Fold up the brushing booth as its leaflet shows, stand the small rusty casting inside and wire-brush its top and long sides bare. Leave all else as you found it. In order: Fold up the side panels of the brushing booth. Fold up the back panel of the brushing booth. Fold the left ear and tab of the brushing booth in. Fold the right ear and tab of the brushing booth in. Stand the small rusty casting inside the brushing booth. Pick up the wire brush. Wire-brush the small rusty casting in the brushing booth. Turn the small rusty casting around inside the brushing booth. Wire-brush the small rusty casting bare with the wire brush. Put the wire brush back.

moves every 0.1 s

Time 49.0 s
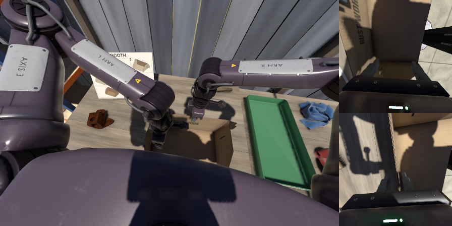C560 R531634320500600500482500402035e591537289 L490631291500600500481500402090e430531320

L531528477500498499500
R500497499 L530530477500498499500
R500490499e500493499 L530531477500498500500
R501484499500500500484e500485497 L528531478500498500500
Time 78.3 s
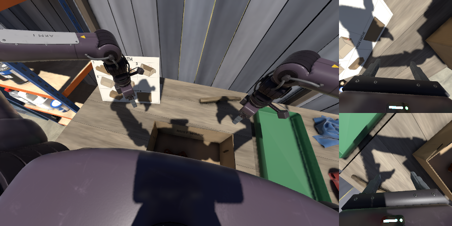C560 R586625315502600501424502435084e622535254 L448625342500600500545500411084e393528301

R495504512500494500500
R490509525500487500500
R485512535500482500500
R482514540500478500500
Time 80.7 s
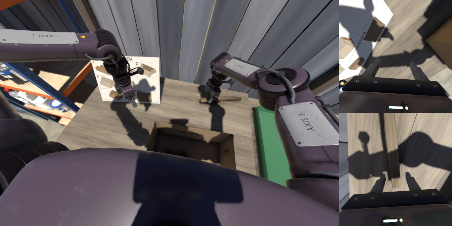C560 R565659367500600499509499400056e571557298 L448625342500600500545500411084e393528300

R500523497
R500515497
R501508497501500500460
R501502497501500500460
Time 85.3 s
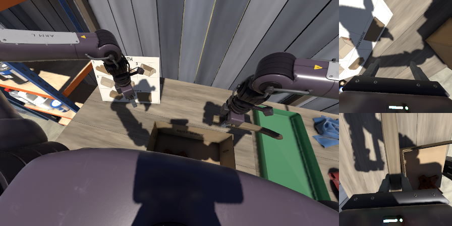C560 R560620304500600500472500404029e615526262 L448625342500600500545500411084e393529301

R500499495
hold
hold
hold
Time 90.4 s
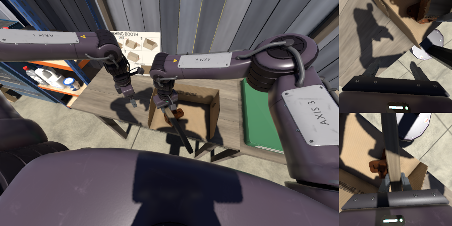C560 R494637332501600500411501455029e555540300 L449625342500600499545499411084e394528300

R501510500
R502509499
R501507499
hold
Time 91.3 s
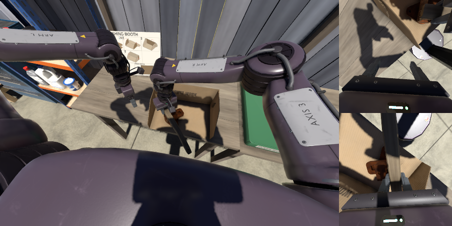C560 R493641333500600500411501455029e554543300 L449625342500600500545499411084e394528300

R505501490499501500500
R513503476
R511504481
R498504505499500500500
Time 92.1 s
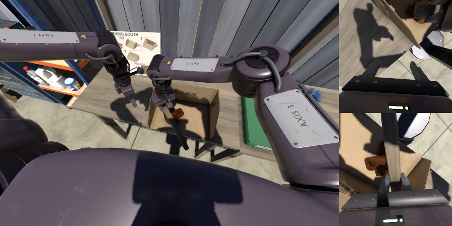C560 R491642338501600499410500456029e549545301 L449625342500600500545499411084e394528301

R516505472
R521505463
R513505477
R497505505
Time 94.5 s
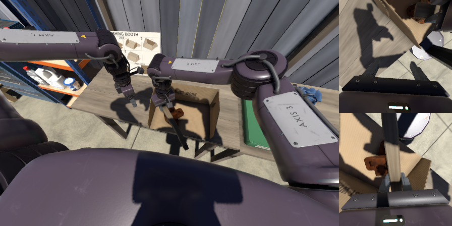C560 R492642337500600500410500456029e550547300 L449625342500600499545499411084e395528300

R516505472
R521505463
R513505477
R497505505
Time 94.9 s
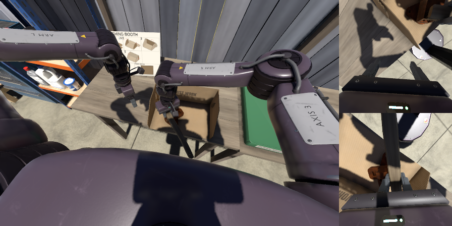C560 R496642328500600500411500455029e560547301 L448624342500600500545500411084e393528301

R486505524
R482506532
hold
R506506491
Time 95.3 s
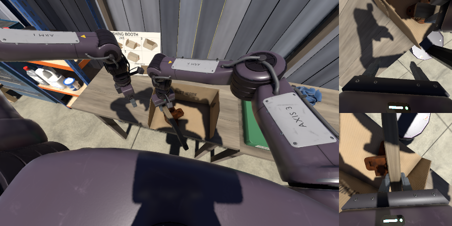C560 R491642338501600499410500455029e550548301 L449625342500600500545499411084e394528301

R512506480
R510506484
hold
hold
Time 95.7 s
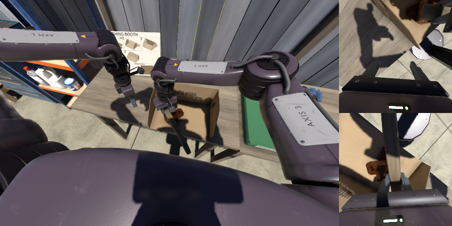C560 R493642333500600500410500455029e555548301 L449625342500600500545500411084e394528300

hold
R501498498
R503497498e499494500
R509497501e503489500
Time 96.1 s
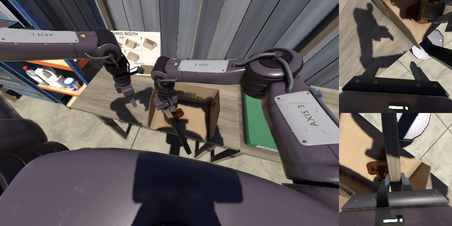C560 R494641332500600499410500455029e556546300 L449624342500600499545499411084e394528300

R514498502e507493500
R510502502e505500501
R505507497e501504501
R508505485e509501500
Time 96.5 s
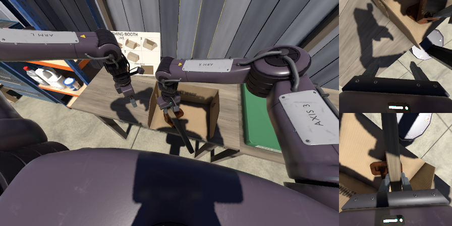C560 R498642333500600500410500455029e558545300 L449625342500600500545500411084e394528300

R513506475
R505506492
R493506516
R484506531
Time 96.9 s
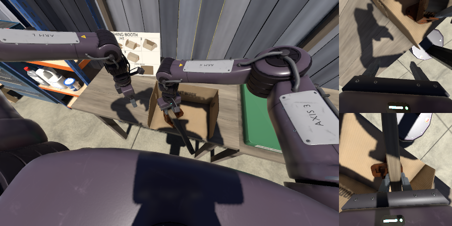C560 R498642333500600499410500455029e558545301 L448625342500600500545500411084e393528301

R484505529
R497505505
R511506479
R519506465
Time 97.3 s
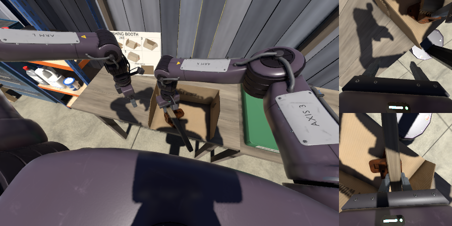C560 R498642334500600500410500456029e557546300 L449625342500600499545499411084e395528300

R519505466e525500499
R506505490e503501501
R491506517e477505502
R483506531e467506503
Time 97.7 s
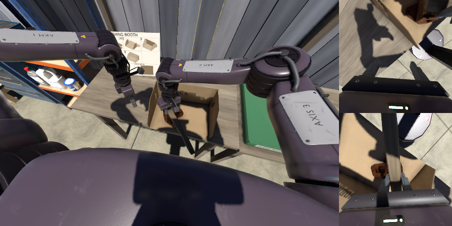C560 R497642335500600499410500455029e558545302 L448624343500600500545500411084e393528301

R484505529e469506501
R497505506
R511505479
R520505464
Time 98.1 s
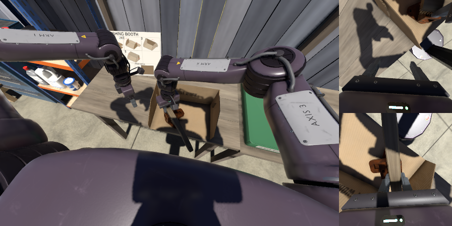C560 R497642336500600500410500456029e557545300 L449625342500600499545499411084e395528300

R519505466
R505505490
R490505517
R483505531
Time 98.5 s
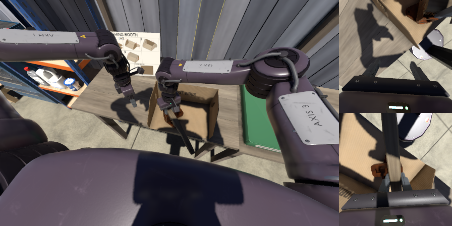C560 R497642335500600499410500455029e558546302 L448624343500600500545500411084e393528301

R484505529
R498505505e493501500
R512505479e519500500
R520505464e531501500
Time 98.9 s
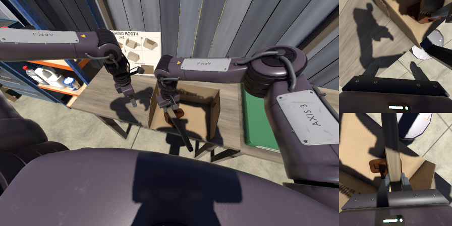C560 R498641334500600500410500456029e557545300 L449625342500600499545499411084e395528300

R519505466e525502499
R505505490e503503501
R490505517e478505503
R482505532e465506502
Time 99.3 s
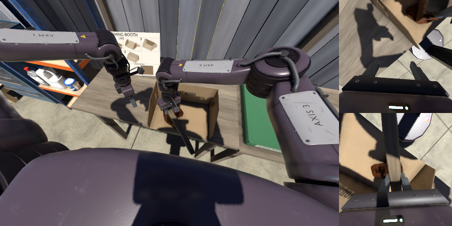C560 R497642335500600499410500455029e558546302 L448624343500600500545500411084e393528301

R484505529e469507501
R498505505e494503501
R511505481
R513501479
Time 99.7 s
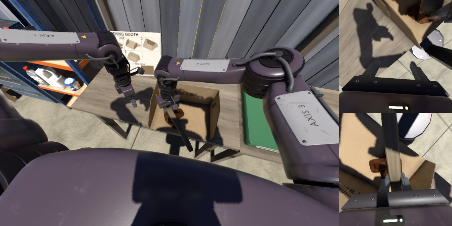C560 R497642335500600500410500455029e557546300 L449625342500600499545499411084e395528300

R508497489
R509497500
R512498505
R509503504
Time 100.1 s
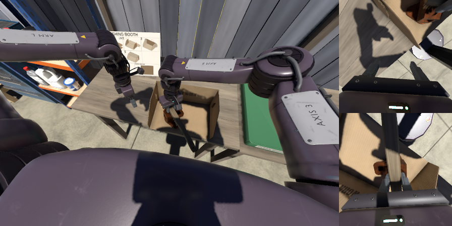C560 R501642336500600499411500455029e560545300 L449625342500600499545499411084e394528300

R505506498
R509505484
R514505475
R505505492
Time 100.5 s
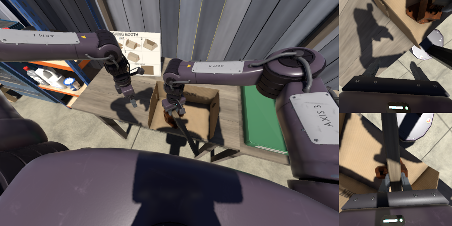C560 R504642331500600500410500455029e565546300 L449625342500600500545500411084e394528300

R492505516
R484505531
R484505529
R497505505e494501501
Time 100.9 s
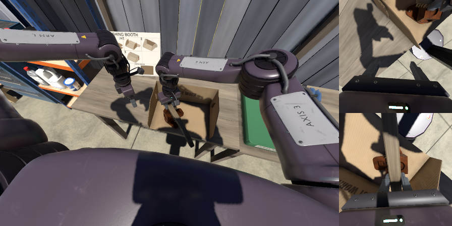C560 R499642342500600499410500456029e555547301 L449625342500600499545499411084e394528301

R511505479e520499500
R520505464e533500499
R519505466e526501498
R505505490
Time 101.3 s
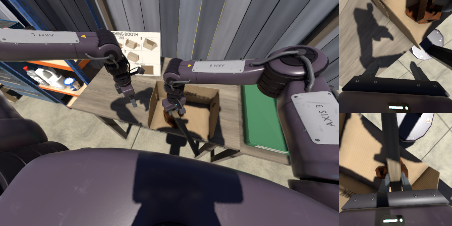C560 R504642331500600500410500455029e565545300 L449624342500600500545500411084e394528301

R490505517
R482505531
R484505529
R498505505
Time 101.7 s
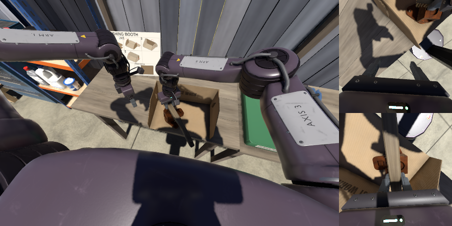C560 R499642342500600499410500455029e554546301 L448625342500600500545500411084e394528301

R512505478
R520505464
R519505466e526501498
R505505490e501501500
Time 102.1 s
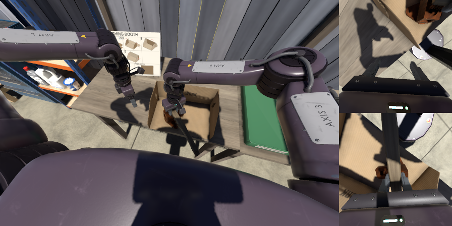C560 R504642331499600500410500455029e565545300 L449624342500600500545500411084e393528301

R490505517e476504503
R482505532e466506504
R484505529e469506502
R498505504e494504501
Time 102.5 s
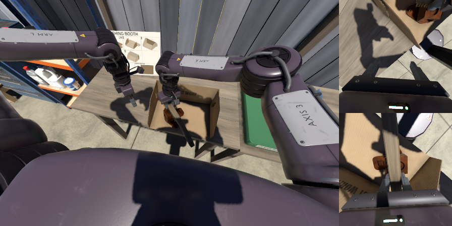C560 R499641342500600499410500455029e555545301 L449624342500600499545499411084e394528300

R512505478e521501500
R520505465e531500499
R519505466e527503498
R505505490e502504500
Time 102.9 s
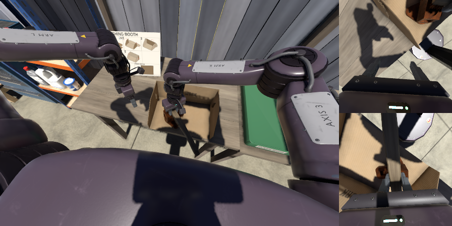C560 R504642331499600500410500455029e565545300 L449624342500600500545500411084e393528301

R490505516e477506503
R482505532e465506504
R484505529e468505502
R498505505
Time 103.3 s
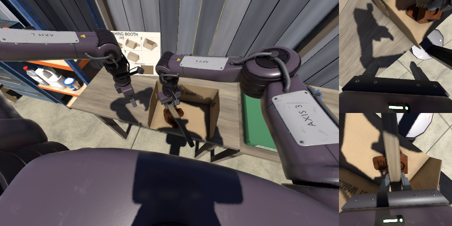C560 R499641342500600499410500455029e555545301 L449624342500600499545499411084e394528300

R511505481
R513505478
hold
hold
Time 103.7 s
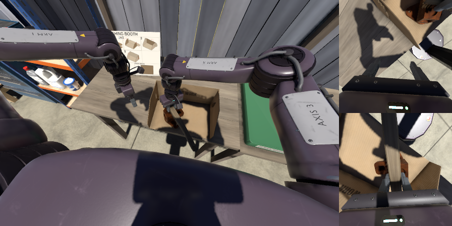C560 R501641337500600500410500456029e560545301 L449624342500600500545500411084e394528300

hold
R501501497
R502497497
R510497500
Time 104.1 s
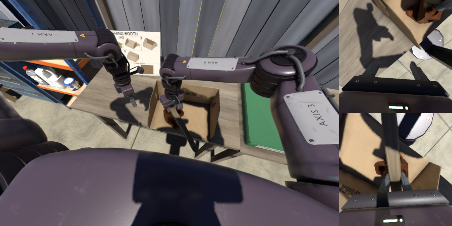C560 R502641336500600500411500455029e561545300 L449624342500600499545499411084e394528300

R517498503
R513502502
R506506497
R508505484
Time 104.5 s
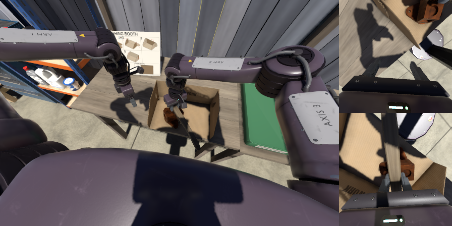C560 R506641337500600500410500455029e564545300 L449624342500600500545500411084e394528300

R513505475
R505505493
R493505517e477504504
R484505530e465503506
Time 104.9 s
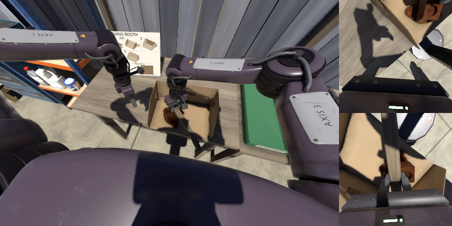C560 R507642337500600499410500455029e564545301 L448624342500600500545500411084e393528301

R484505528e466504503
R496505505
R511505479
R519505465
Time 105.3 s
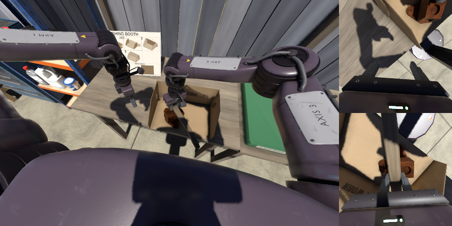C560 R507642337500600500410500456029e563545300 L449625342500600499545499411084e395528300

R519505466
R506505490
R490505517
R482505531
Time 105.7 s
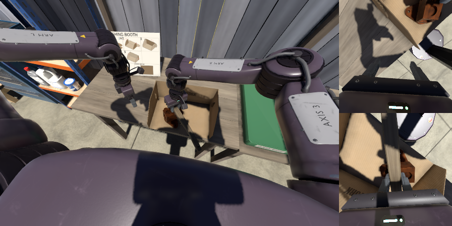C560 R505642339500600499410500455029e564546301 L448624343500600500545500411084e393528301

R483505529
R497505505
R512505478e521500499
R520505464e531499497
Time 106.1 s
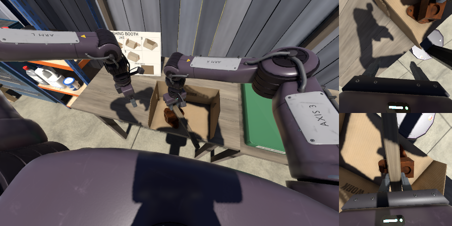C560 R507642337500600500410500455029e563546300 L449625342500600499545499411084e395528300

R519505466e527501497
R505505491e501504500
R490505517e476506504
R482505532e465505506
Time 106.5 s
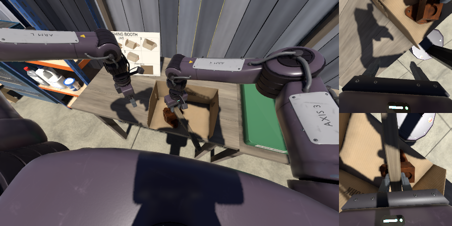C560 R506641337500600499410500455029e564546301 L448624342500600500545500411084e393528301

R483505529e467505504
R497505504e493503501
R512505478e521501499
R520505464e532503497
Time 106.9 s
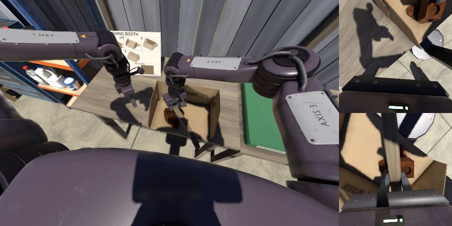C560 R506642339500600500410500455029e564545300 L449625342500600499545499411084e395528300

R518505466e527503497
R505505490e501502500
R490505518
R482505532
